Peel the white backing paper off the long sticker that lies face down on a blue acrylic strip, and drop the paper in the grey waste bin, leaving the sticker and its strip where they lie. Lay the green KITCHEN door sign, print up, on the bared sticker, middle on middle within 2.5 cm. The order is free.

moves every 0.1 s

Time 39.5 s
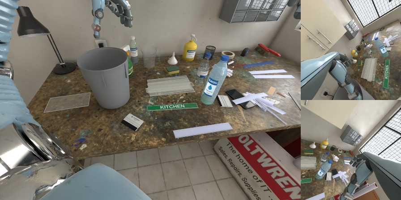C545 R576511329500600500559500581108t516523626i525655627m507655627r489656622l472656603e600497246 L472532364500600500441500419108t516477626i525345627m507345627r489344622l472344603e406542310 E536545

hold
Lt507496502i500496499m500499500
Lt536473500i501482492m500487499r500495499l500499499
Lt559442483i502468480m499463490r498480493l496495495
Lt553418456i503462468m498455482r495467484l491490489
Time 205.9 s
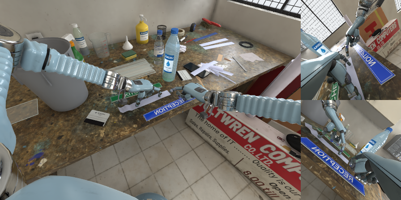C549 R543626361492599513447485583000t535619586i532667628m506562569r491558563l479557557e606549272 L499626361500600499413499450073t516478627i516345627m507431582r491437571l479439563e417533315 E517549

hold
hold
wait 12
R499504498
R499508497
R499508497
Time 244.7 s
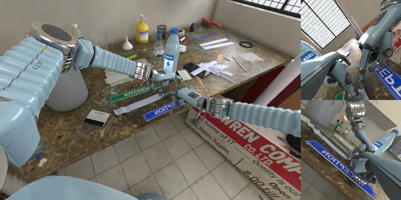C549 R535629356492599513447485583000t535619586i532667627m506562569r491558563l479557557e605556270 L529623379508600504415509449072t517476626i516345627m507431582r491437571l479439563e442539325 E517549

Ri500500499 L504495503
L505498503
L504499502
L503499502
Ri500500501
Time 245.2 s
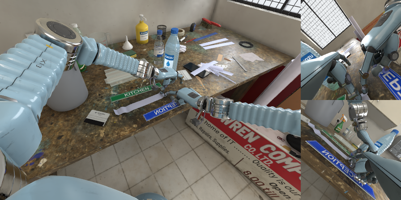C549 R535629356492599513447485583000t535619586i532667626m506562569r491558563l479557557e605556270 L531622381508600504415509449073t516477626i516345627m507431582r491437571l479439563e445538326 E517549

L500500500
hold
hold
hold
hold
Ri500499500
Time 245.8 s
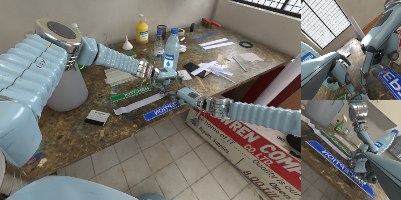C549 R535629356492599513447485583000t535619586i532667627m506562569r491558563l479557557e605556270 L531622381508600504415509449073t516477626i516345627m507431582r491437571l479439563e445538326 E517549

hold
L501501500
L502503501
L502504501
L501505500
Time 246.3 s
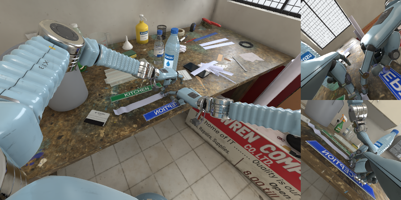C549 R535629356492599513447485583000t535619586i532666627m506562569r491558563l479557557e605556270 L531623381508600504415509449073t516477626i516345627m507431582r491437571l479439563e446539326 E517549

L500505499
L499504499
L499503499
L499502499
Ri500501500
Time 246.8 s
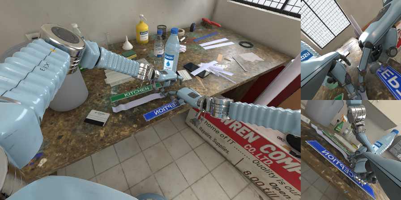C549 R535629356492599513447485583000t535619586i532666627m506562569r491558563l479557557e605556270 L531625381508600504415509449073t516477626i516345627m507431582r491437571l479439563e445540326 E517549

hold
L500501500
hold
Ri500499500
Lt501500500
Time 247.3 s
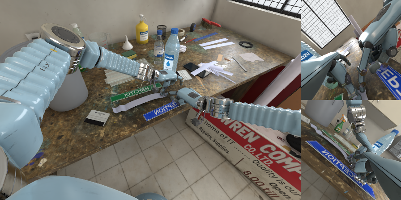C549 R535629356492599513447485583000t535619586i532667627m506562569r491558563l479557557e605556270 L531626381508600504415508449073t516477626i516345627m507431582r491437571l479439563e446540326 E517549

hold
hold
hold
hold
Lt500499500
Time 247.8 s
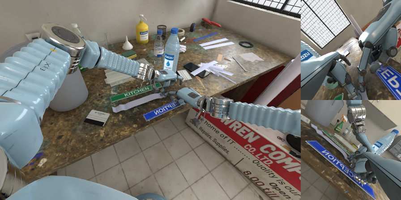C549 R535629356492599513447485583000t535619586i532666627m506562569r491558563l479557557e605556270 L531626381507600504415508449073t517477626i516345627m507431582r491437571l479439563e446540326 E517549

hold
hold
hold
Ri500501500
Lt500501500
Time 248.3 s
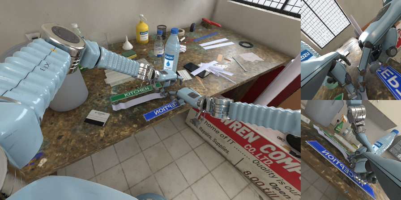C549 R535629356492599513447485583000t535619586i532667627m506562569r491558563l479557557e605556270 L531626381507600504415508449072t516476626i516345627m507431582r491437571l479439563e446540326 E517549

hold
hold
hold
R501497500i500499500
R502494500
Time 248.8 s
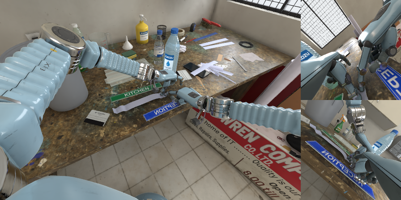C549 R536628356492599513447485583000t535619586i532667627m506562569r491558563l479557557e605555270 L531626381507600504415508449073t516477626i516345627m507431582r491437571l479439563e446540326 E517549

R505494501
R507497501
R507499502
R505499502
R504499501 Lt499500500
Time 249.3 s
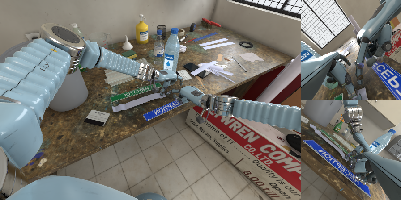C549 R538627357492599513447485583000t535619586i532666627m506562569r491558563l479557557e606553270 L531626381507600504415508449073t516478626i516345627m507431582r491437571l479439563e446540326 E517549

R503500501
hold
hold
Lt500499500
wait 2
R499503499
R498506498 Lt501500500
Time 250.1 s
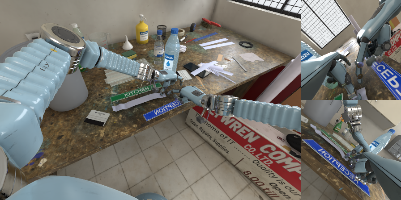C549 R539627357492599513447485583000t535619586i532666627m506562569r491558563l479557557e606553270 L531626381507600504415508449072t516477626i516345627m507431582r491437571l479439563e446540326 E517549

R497506498
R497503498
R497501498 Lt500501500
R497500498
hold
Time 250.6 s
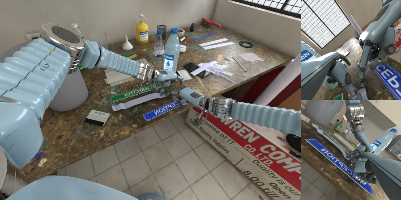C549 R537629356492599513447485583000t535619586i532666627m506562569r491558563l479557557e606555270 L531626381507600504415508449073t516478626i516345627m507431582r491437571l479439563e446540326 E517549

hold
Ri500501500
hold
hold
hold
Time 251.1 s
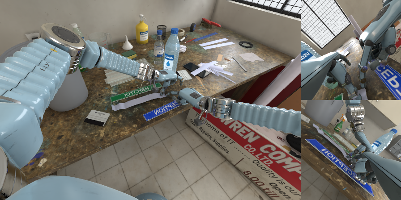C549 R537629356492599513447485583000t535619586i532667627m506562569r491558563l479557557e606555270 L531626381507600504415508449073t516478626i516345627m507431582r491437571l479439563e446540326 E517549

hold
R499500500 Lt501499500
R498499500
hold
hold
Ri501501499
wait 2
R498500500i501501499 Lt500501500
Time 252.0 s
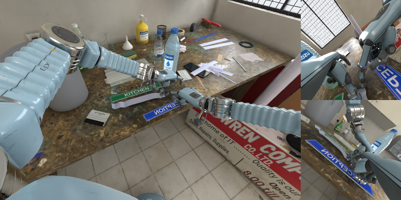C549 R537629356492599513447485583000t535619586i531667627m506562569r491558563l479557557e606555270 L531626381507600504414508449072t516476626i516345627m507431582r491437571l479439563e446540326 E517549

R498499500
Lt501501500
hold
hold
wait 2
R499500500
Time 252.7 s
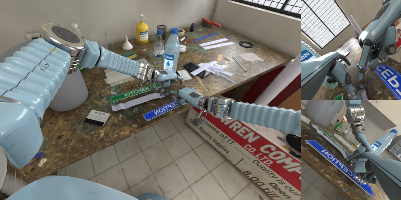C549 R537629356492599513447485583000t535619586i532667627m506562569r491558563l479557557e606555270 L531626381507600504414508449073t516478626i516345627m507431582r491437571l479439563e446540326 E517549

R498499499
Ri501500500
R499500500 Lt501499500
hold
hold
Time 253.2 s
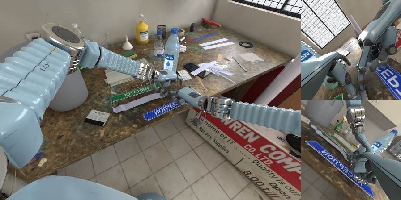C549 R536629356492599513447485583000t535619586i533667627m506562569r491558563l479557557e606555270 L531626381507600504414508449072t517476626i516345627m507431582r491437571l479439563e446540326 E517549

Ri500500501
Ri499500501
hold
Ri499500500 Lt500501500
hold
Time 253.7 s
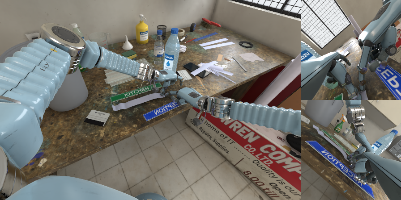C549 R536629356492599513447485583000t535619586i532667627m506562569r491558563l479557557e606555270 L531626381507600504414508449072t517477626i516345627m507431582r491437571l479439563e446540326 E517549

Lt500501500
R499499500 Lt500501500
R498499499
R498499499
hold
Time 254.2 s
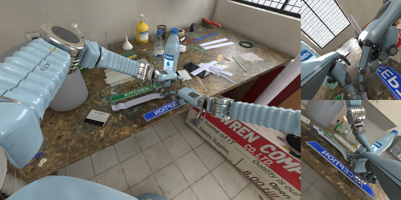C549 R535628356492599513447485583000t535619586i532667627m506562569r491558563l479557557e606555270 L531626381507600504415508449074t516478626i516345627m507431582r491437571l479439563e446540326 E517549

Lt500499500
hold
hold
hold
hold
R498500499
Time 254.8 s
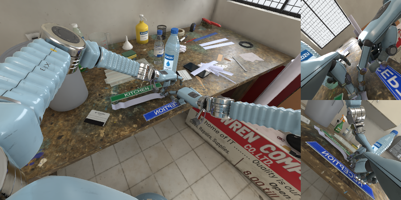C549 R535628356492599513447485583000t535619586i531667627m506562569r491558563l479557557e606555270 L531626381507600504415508449073t517477626i516345627m507431582r491437571l479439563e446540326 E517549

R497500499
hold
hold
hold
Ri501500499
hold
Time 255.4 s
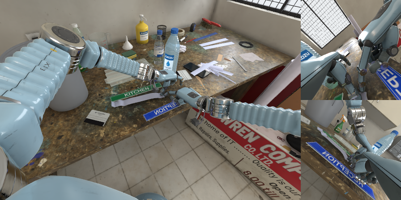C549 R535628355492599513447485583000t535619586i531667627m506562569r491558563l479557557e606555270 L531626381507600504415508449073t516477626i516345627m507431582r491437571l479439563e446540326 E517549

R499500500 Lt499500500
R498500499i501500500
hold
Lt500499500
hold
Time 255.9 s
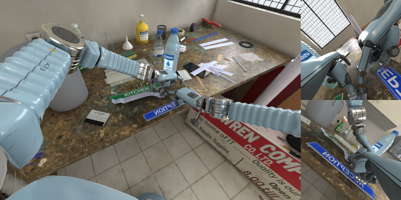C549 R534628355492599513447485583000t535619586i532667627m506562569r491558563l479557557e605556270 L531626381507600504415508449073t515477626i516345627m507431582r491437571l479439563e446540326 E517549

hold
hold
Ri502500500 Lt501501500
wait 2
R500499500i501501500
Ri500501500
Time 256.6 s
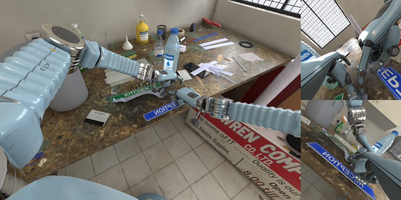C549 R534628355492599513447485583000t535619586i533667627m506562569r491558563l479557557e605556270 L531626381507600504415508449073t516477626i516345627m507431582r491437571l479439563e446540326 E517549

hold
hold
hold
hold
hold
hold
Ri499500500
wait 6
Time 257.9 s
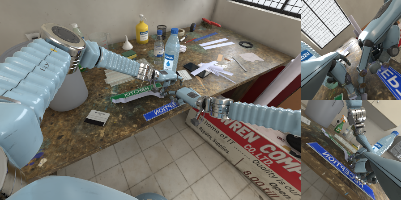C549 R534628355492599513447485583000t535619586i532667627m506562569r491558563l479557557e605555270 L531626381507600504415508449073t516477626i516345627m507431582r491437571l479439563e446540326 E517549

Re499497502
hold
R499499500
Lt501499500
R500500500i501500499
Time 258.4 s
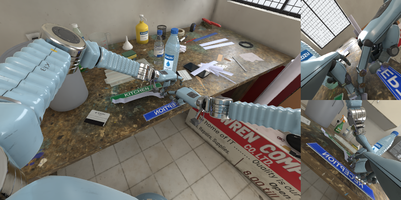C549 R534628355492599513447485583000t535619586i531667627m506562569r491558563l479557557e605555271 L531626381507600504415508449073t516477626i516345627m507431582r491437571l479439563e446540326 E517549

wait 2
Lt500501500
hold
Lt500501500
Lt500501500
hold
Ri500500501
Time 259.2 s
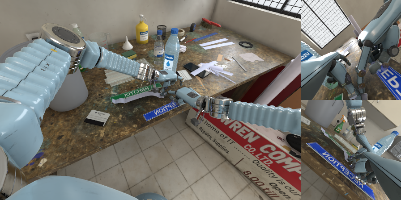C549 R534628355492599513447485583000t535619586i532667626m506562569r491558563l479557557e605555271 L531626381507600504415508449073t517478626i516345627m507431582r491437571l479439563e446540326 E517549

hold
Lt500499500
hold
R500500500
hold
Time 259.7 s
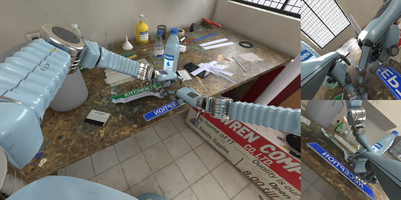C549 R534628355492599513447485583000t535619586i532667627m506562569r491558563l479557557e605555271 L531626381507600504415508449073t516477626i516345627m507431582r491437571l479439563e446540326 E517549

hold
hold
R500499500
hold
hold
hold
Lt499500500
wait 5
R500499500
Lt501500500
hold
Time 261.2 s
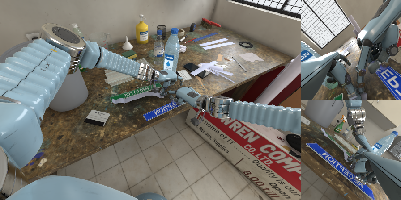C549 R534628355492599513447485583000t535619586i532667627m506562569r491558563l479557557e605554271 L531626381507600504415508449073t516477626i516345627m507431582r491437571l479439563e446540326 E517549

hold
R500499500
hold
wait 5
R500499500
hold
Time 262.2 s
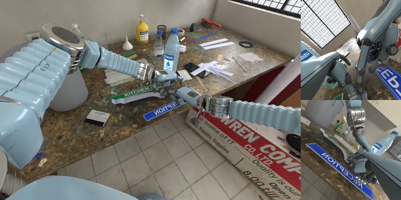C549 R534627355492599513447485583000t535619586i532667627m506562569r491558563l479557557e605554271 L531626381507600504415508449073t516477626i516345627m507431582r491437571l479439563e446540326 E517549

hold
hold
hold
R500499499
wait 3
Lt499501500
hold
hold
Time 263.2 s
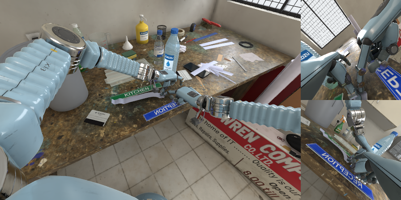C549 R534627355492599513447485583000t535619586i532667627m506562569r491558563l479557557e606554271 L531626381507600504415508449072t516476626i516345627m507431582r491437571l479439563e446540326 E517549

hold
Lt500499500
hold
hold
Lt501499500
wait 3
R500501498 Lt500501500
R500502497
R500501497 Lt500501500
Lt500501500
hold
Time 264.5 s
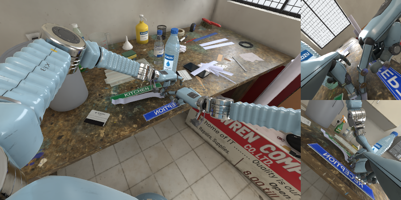C549 R534627354492599513447485583000t535619586i532667627m506562569r491558563l479557557e606554270 L531626381507600504415508449073t516477626i516345627m507431582r491437571l479439563e446540326 E517549

hold
hold
R500500500 Lt500499500
hold
hold
R500500500
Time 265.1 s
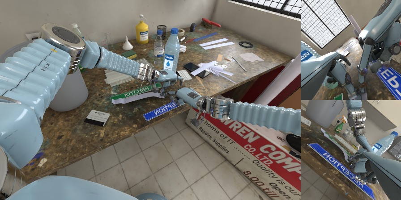C549 R534628354492599513447485583000t535619586i532667627m506562569r491558563l479557557e606554270 L531626381507600504415508449073t516477626i516345627m507431582r491437571l479439563e446540326 E517549

R500501500
hold
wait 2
R499500500
Ri500500499
hold
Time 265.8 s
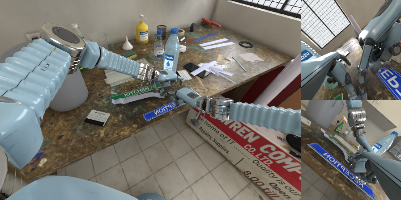C549 R534628354492599513447485583000t535619586i532667627m506562569r491558563l479557557e606555270 L531626381507600504415508449073t516477626i516345627m507431582r491437571l479439563e446540326 E517549

hold
hold
hold
R499500500i500500501
R498500499
hold
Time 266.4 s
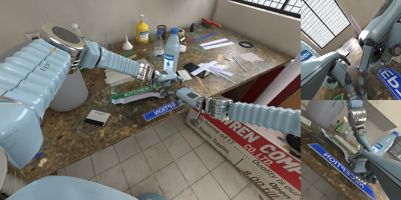C549 R533628354492599513447485583000t535619586i532667627m506562569r491558563l479557557e606555270 L531626381507600504415508449073t516477626i516345627m507431582r491437571l479439563e446540326 E517549

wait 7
R499500500
Ri499499500
R499500500 Lt501500500
hold
hold
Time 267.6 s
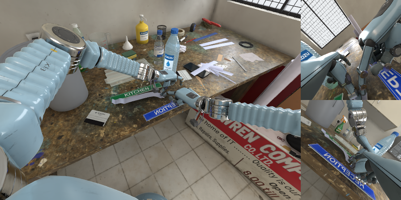C549 R533628354492599513447485583000t535619586i532667627m506562569r491558563l479557557e606555270 L531626381507600504415508449072t517477626i516345627m507431582r491437571l479439563e446540326 E517549

Ri501501500
hold
Lt500501500
R499500500
hold
R499500500
Lt499500500
Lt499499500
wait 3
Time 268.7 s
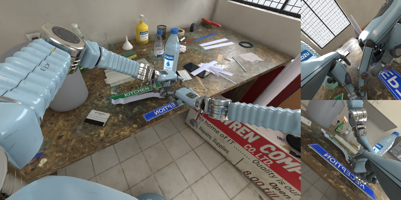C549 R533628354492599513447485583000t535619586i532667627m506562569r491558563l479557557e605555271 L531626381507600504415508449073t516477626i516345627m507431582r491437571l479439563e446540326 E517549

hold
R501498500
R503497500
R504498500
R504500500
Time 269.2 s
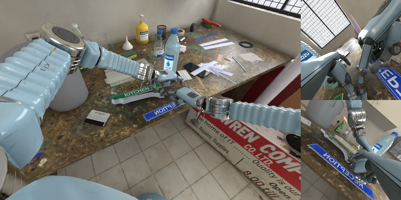C549 R534627354492599513447485583000t535619586i532667627m506562569r491558563l479557557e606554270 L531626381507600504415508449073t516477626i516345627m507431582r491437571l479439563e446540326 E517549

R503502500 Lt501500500
R501503500
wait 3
R500501500
hold
R500501500
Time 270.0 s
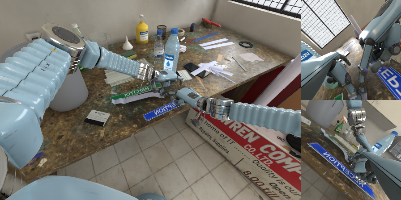C549 R535628354492599513447485583000t535619586i532667627m506562569r491558563l479557557e606555270 L531626381507600504415508449073t516477626i516345627m507431582r491437571l479439563e446540326 E517549

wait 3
R499501500i499499499
R498500500
hold
R499500500
Ri501501500
